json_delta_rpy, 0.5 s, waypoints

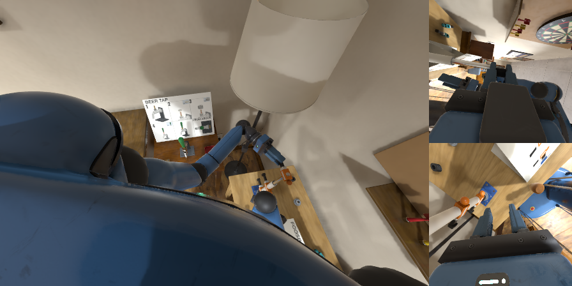R 251 -146 231, 13 -16 -98, -98 11 -14, 38. L 418 -134 421, -45 -90 0, 0 -1 100, 21. Base. Camera 90 27 996, 44 20 -87, 41 -91 0

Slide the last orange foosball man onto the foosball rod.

{"left": {"position": {"x": -0.8, "y": -0.2, "z": -90.1}, "rotation": {"roll": 0.1, "pitch": 0.0, "yaw": 0.1}, "grip": 0.00}, "base": {"forward": 0.1, "left": 0.0, "turn_left": 0.0}}
